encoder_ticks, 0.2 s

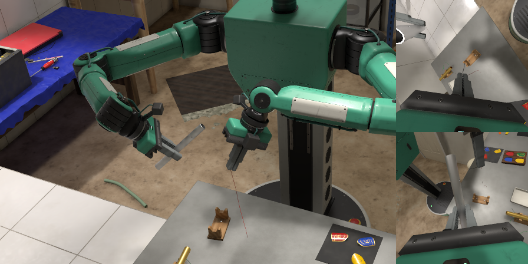R joints 89 40 -78 89 -52 91 -69, 563 -123 227, -40 52 -76, 83 55 -7, 17. L joints 96 36 -84 117 -99 73 -57, 549 34 216, 34 -35 -87, -55 68 -48, 2. Torso joints 563. Camera 1620 599 1210, -69 -42 -59, -45 89 -11
3056,2504,1156,3065,1462,3080,1267,17,3135,2456,1093,3382,918,2875,1401,2,563

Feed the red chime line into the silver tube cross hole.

3056,2504,1156,3065,1462,3080,1266,0,3139,2453,1129,3365,891,2811,1306,5,563
